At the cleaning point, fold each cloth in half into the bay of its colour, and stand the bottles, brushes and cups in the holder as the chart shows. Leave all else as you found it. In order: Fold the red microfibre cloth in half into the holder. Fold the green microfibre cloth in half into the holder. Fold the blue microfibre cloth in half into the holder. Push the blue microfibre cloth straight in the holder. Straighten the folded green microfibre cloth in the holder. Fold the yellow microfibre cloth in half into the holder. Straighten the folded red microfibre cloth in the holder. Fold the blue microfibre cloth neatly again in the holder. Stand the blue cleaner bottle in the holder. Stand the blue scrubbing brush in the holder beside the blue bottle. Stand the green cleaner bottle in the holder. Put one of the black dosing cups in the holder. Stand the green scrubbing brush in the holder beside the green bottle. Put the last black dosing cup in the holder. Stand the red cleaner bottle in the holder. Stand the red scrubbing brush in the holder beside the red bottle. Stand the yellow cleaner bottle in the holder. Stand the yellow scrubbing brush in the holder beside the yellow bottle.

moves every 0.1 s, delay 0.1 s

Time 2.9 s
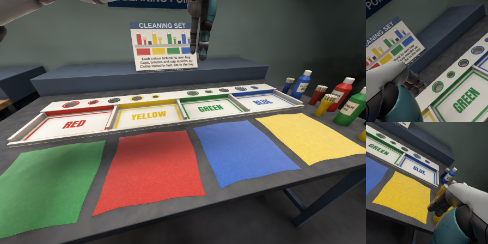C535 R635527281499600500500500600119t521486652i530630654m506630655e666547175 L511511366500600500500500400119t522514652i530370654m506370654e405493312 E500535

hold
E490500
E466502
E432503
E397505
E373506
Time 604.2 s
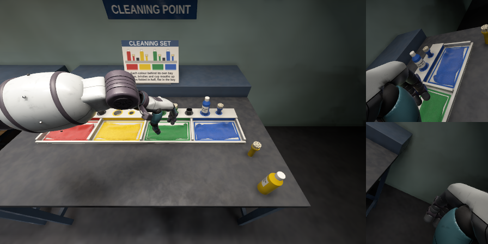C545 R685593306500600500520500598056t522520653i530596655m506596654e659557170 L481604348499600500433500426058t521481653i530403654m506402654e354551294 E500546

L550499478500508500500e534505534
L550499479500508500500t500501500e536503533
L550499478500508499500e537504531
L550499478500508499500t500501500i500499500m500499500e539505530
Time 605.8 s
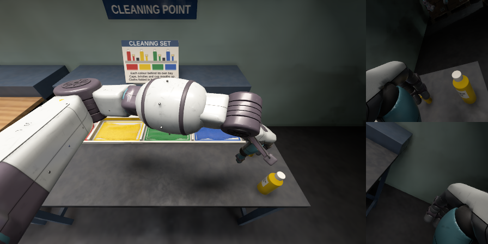C545 R685593306500600500520500598056t522520653i530596655m506596654e659557170 L558605314499600500410499457065t521485653i530400654m506399654e427559334 E500546

L550501478500506499500e553502502
L548501479500506499500i500499500m500499500
L540502482500505499500
L529501487500504499500
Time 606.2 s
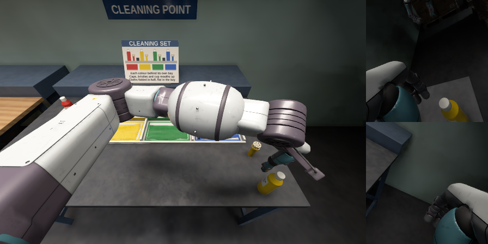C545 R685593306500600500520500598056t522520653i530596655m506596654e659557170 L581605304499600500406499465067t521485653i530399654m506398654e449560335 E500546

L515500494
hold
hold
hold
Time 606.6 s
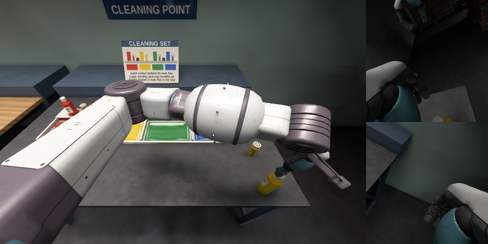C545 R685594306500600500520500598056t522520653i530596655m506596654e659557170 L589606300500600500405499468067t521485653i530398654m506398654e457561335 E500546

hold
L500502500
L500504500
L500506500
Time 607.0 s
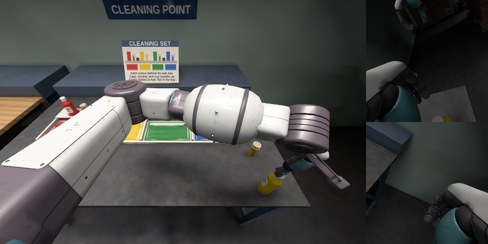C545 R685593306500600500520500598056t522520653i530596655m506596654e659557170 L589606300500600500405500468067t521486653i530398654m506398654e457561335 E500546

L500506500
L500506500
L500506500
L500506500
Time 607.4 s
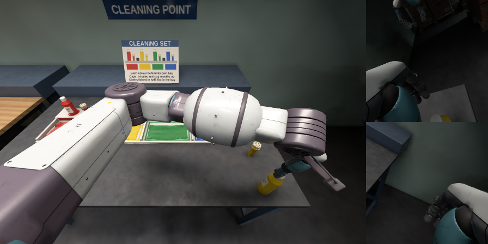C545 R685593306500600500520500598056t522520653i530596655m506596654e659557170 L589608300500600500405500468067t521486653i530398654m506398654e457562334 E500546

L500506500
L499506500
L499506499
L500506499e500499500
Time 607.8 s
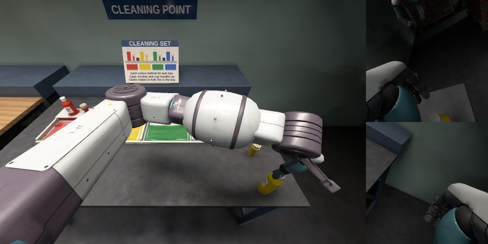C545 R685593306500600500520500598056t522520653i530596655m506596654e659557170 L589611300500600500405500468067t521486653i530398654m506398654e456564334 E500546

L500506500e501499500
L500506500
L500507500
L500506500
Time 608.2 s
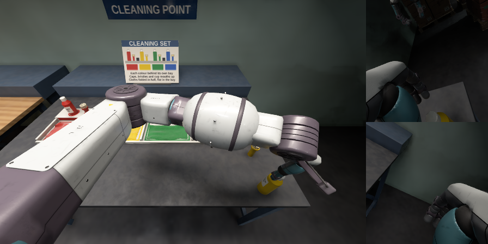C545 R685593306500600500520500598056t522520653i530596655m506596654e659557170 L589613300500600500405500468067t521486653i530398654m506398654e456565334 E500546

L500506500
L500506500
L500506500
L499506500
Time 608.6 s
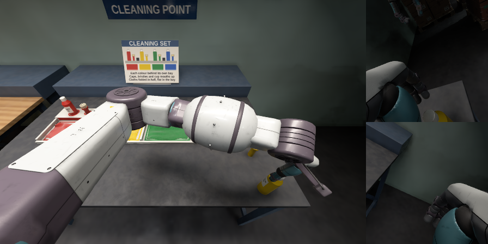C545 R685593306500600500520500598056t522520653i530596655m506596654e659557170 L589616300500600500405500468067t521486653i530398654m506398654e456566333 E500546

L499506500
L500507500
L500507500
L500506499
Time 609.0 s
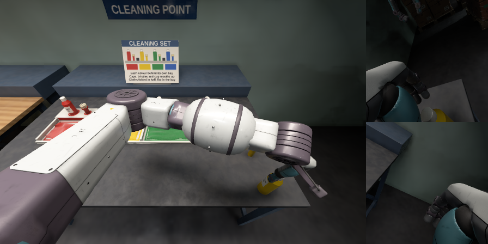C545 R685593306500600500520500598056t522520653i530596655m506596654e659557170 L588618300500600500405500468067t521486653i530398654m506398654e456568333 E500546

L500506500
L500506500
L500506500
L500506500
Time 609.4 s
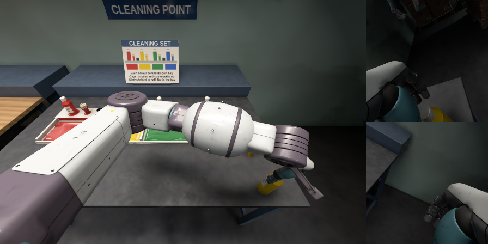C545 R685593306500600500520500598056t522520653i530596655m506596654e659557170 L588621300500600500405500468067t521486653i530398654m506398654e455570333 E500546

L500506500
L500506500
L500506500501500500500
L500507500
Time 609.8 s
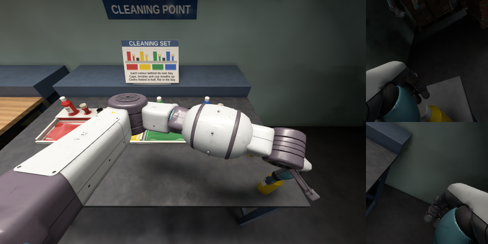C545 R685593306500600500520500598056t522520653i530596655m506596654e659557170 L588623300500600500405500468067t521486653i530398654m506398654e455571332 E500546

L500507499
L500506499
L500506500
L500506500
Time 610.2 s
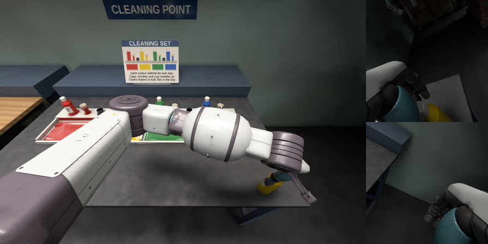C545 R685593306500600500520500598056t522520653i530596655m506596654e659557170 L588625300500600501405500468067t521486653i530398654m506398654e455573332 E500546

L500506500e499500500
L500506500
L500506501
L499507500
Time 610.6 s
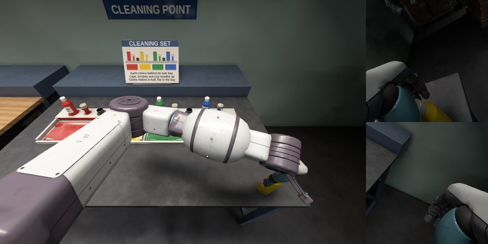C545 R685593306500600500520500598056t522520653i530596655m506596654e659557170 L588628300500600501405500468067t521486653i530398654m506398654e455573332 E500546

L500506500
L500506499
hold
hold
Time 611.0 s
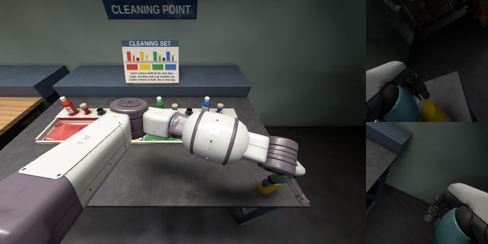C545 R685593306500600500520500598056t522520653i530596655m506596654e659557170 L588631300500600501405500468067t521486653i530398654m506398654e455575331 E500546

hold
Lt500497500i500503500m500503500
Lt500493500i500507500m500506500
Lt500490500i500510500m500509500
Lt500489500i500511500m500511500
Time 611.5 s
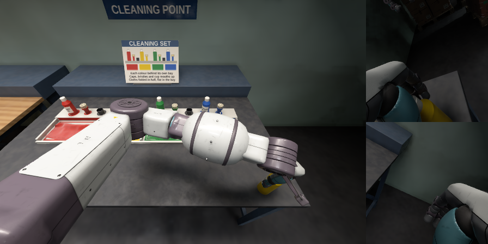C545 R685593306500600500520500598056t522520653i530596655m506596654e659557170 L588631300500600501405500468059t521482653i530403654m506402654e455575331 E500546

Lt500490500i500511500m500511500
Lt500491500i500504500m500510500
Lt501500500i500501500m500499500
Lt501494498i500504499m500500499
Lt501487497i500509498m500502498
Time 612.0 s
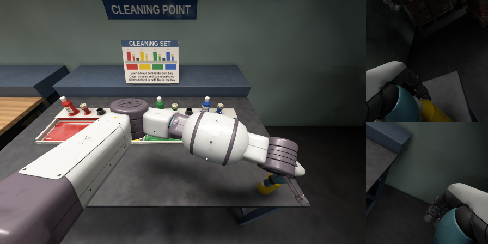C545 R685593306500600500520500598056t522520653i530596655m506596654e659557170 L588631300500600501405500468044t521475654i530410655m506410655e455575331 E500546

Lt501484497i500510498m500505499
Lt501484497i500512498m500506499
Lm500506499
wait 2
L499490500
L497480501
L489470504499499500500
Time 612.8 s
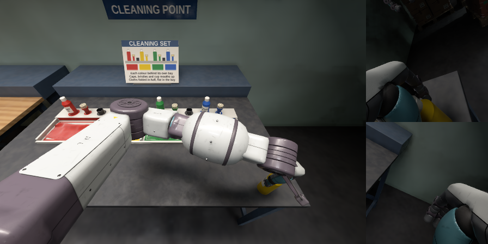C545 R685594306500600500520500598056t522520653i530596655m506596654e659557170 L588631300500600501405500468042t521473653i530411655m506411654e455575331 E500546

L478468508499498500500e480479507
L467469512500496500500e469479507
L461474515500494500500e462482505
L457480517499493500500e458487502
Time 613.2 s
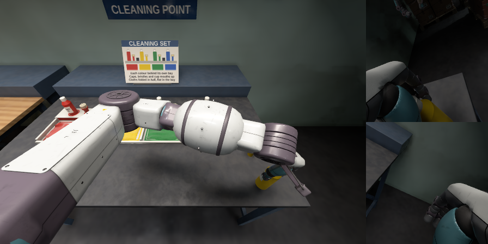C545 R685593306500600500520500598056t522520653i530596655m506596654e659557170 L581618302500600500406500466042t521473653i530411655m506411654e447568334 E500546

L456484519500493501500e455488500
L455489521500493501500e453491497
L455493523500493501500e452493494
L454498524499493501500e450495491
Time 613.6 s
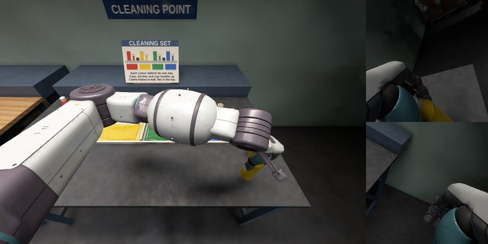C545 R685593306500600500520500598056t522520653i530596655m506596654e659557170 L563611310501600500410501457042t521473653i530411655m506411654e429563334 E500546

L454498525500493501500e451495489
L454498525500493501500e451494487
L455498524500493500500e452494485
L455498524500493500500e453493483
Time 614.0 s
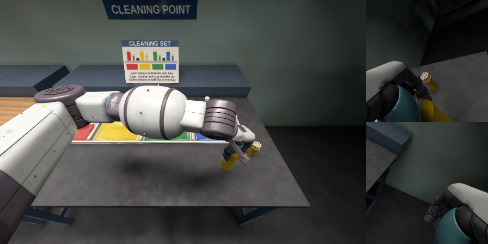C545 R685593306500600500520500598056t522520653i530596655m506596654e659557170 L545611320500600500414500448042t521473653i530411655m506411654e409562329 E500546

L455499524500493501500e455494482
L454498525500493501500e456493480
L454498525500493501500e457493478
L454498525500493500500e458493476
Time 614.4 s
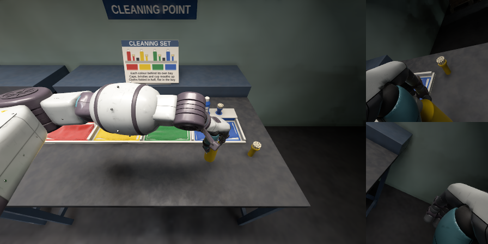C545 R685593306500600500520500598056t522520653i530596655m506596654e659557170 L527610330500600500420500440042t521473653i530411655m506411654e390560322 E500546

L455498524500492500500e461493476
L454498524500492501500e462494475
L455497524500493501500e465492475
L455498525500493501500e468491475
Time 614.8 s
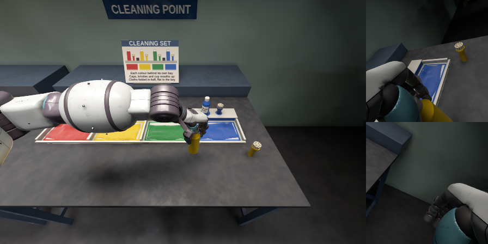C545 R685593306500600500520500598056t522520653i530596655m506596654e659557170 L508609339500600500426500432042t521473653i530411655m506411654e374557312 E500546

L455499525500493500500e468493473
L454498525500493500500e471492473
L454498524500493500500e473493473
L454497524500493501500e474492474
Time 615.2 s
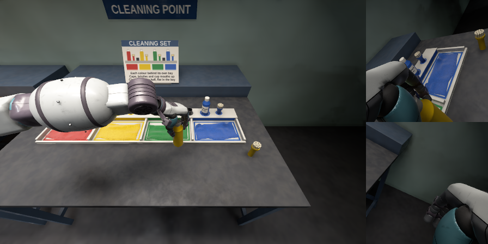C545 R685593306500600500520500598056t522520653i530596655m506596654e659557170 L490609349500600500433500426042t521473653i530411655m506411654e361554301 E500546

L455498524500493501500e478493476
L455498525500492500500e480494476
L455498525500492500500e481494477
L454499525500493500500e483494478
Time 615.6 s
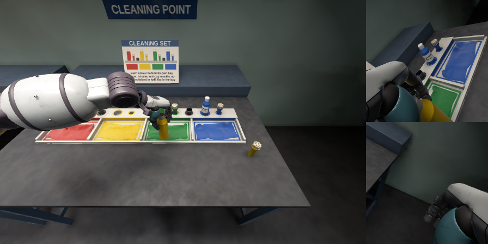C545 R685593306500600500520500598056t522520653i530596655m506596654e659557170 L472608359500600500441500419042t521473653i530411655m506411654e351552291 E500546

L454499524500493501500e485495480
L455498526501493501500e488496482
L457499526501492500500e490495485
L457500528500492500500
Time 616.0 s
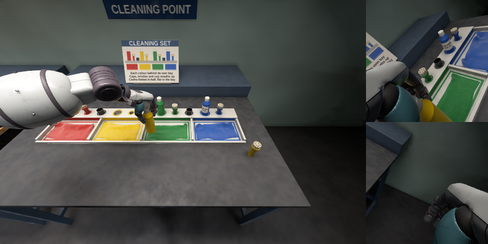C545 R685593306500600500520500598056t522520653i530596655m506596654e659557170 L454608370500600500449500414042t521473653i530411655m506411654e345550283 E500546

L458500529500492500500
L458499531500492501500
L459501531501492501500
L459501531501492501500
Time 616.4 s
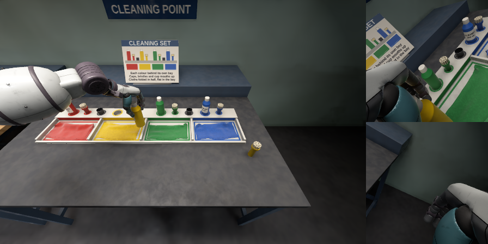C545 R685593306500600500520500598056t522520653i530596655m506596654e659557170 L436608381500600499459499409042t521473653i530411655m506411654e342548279 E500546

L459501531501492500500e499499498
L459500531500492500500e501496502
L459501531500492500500
L459501531501493501500
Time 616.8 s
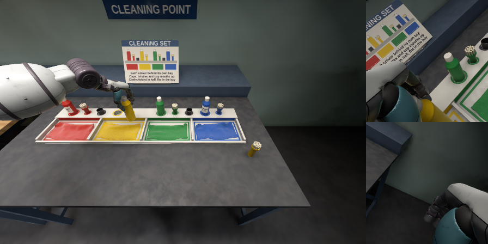C545 R685593306500600500520500598056t522520653i530596655m506596654e659557170 L420609394500600499470499405042t521473653i530411655m506411654e342548279 E500546

L459501532501493501500
L460501532501492501500
L461505531501492500500
L463509531501493500500e507502510
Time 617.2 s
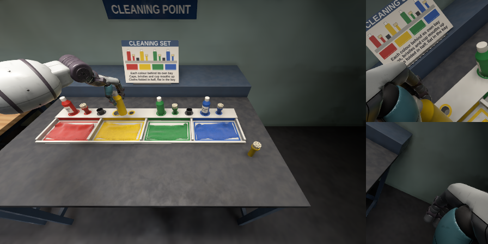C545 R685593306500600500520500598056t522520653i530596655m506596654e659557170 L403609407500600499480499402042t521473653i530411655m506411654e344549281 E500546

L466513530500494501500e510502515
L474514525501495501500e509503513
L482515518
L491508510501498501500
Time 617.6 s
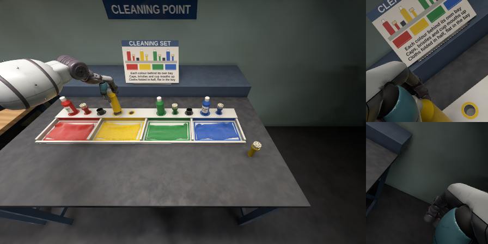C545 R685593306500600500520500598056t522520653i530596655m506596654e659557170 L390614419500600499488499401042t521473653i530411655m506411654e347550286 E500546

hold
L500498500
hold
hold
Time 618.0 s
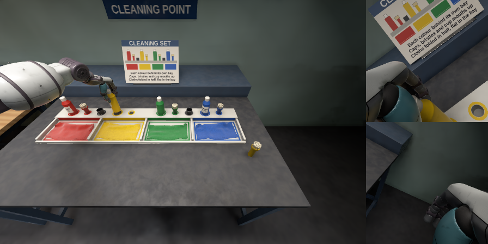C545 R685593306500600500520500598056t522520653i530596655m506596654e660557170 L387617421500600500490499401042t521473653i530411655m506411654e349551288 E500546

L500501499
L500503498
L500504497
L500504496
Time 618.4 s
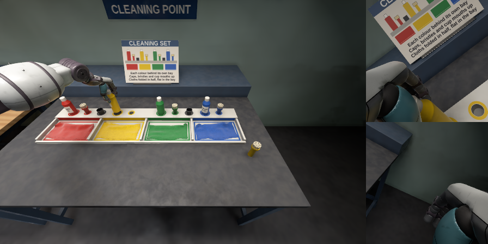C545 R685593306500600500520500598056t522520653i530596655m506596654e659557170 L387617421499600500490500401042t521473653i530411655m506411654e348551287 E500546

L499504497
L499505499
L500505500
L501506500
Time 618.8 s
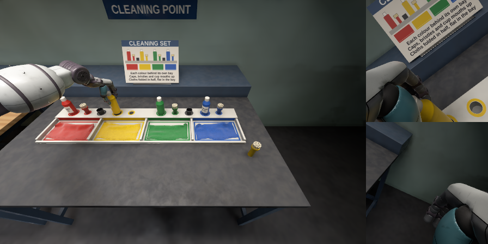C545 R685593306500600500520500598056t522520653i530596655m506596654e659557170 L387619420499600500490500401042t521473653i530411655m506411654e348552287 E500546

L500506500i499512497m501506498
L500505500
L500505500
L500505500
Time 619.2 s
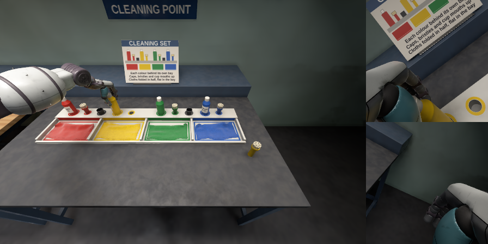C545 R685593306500600500520500598056t522520653i530596655m506596654e659557170 L387622420499600500490500401042t521474653i530412655m506412654e348553287 E500546

L500506500
L500505500
L500505500
L500505499
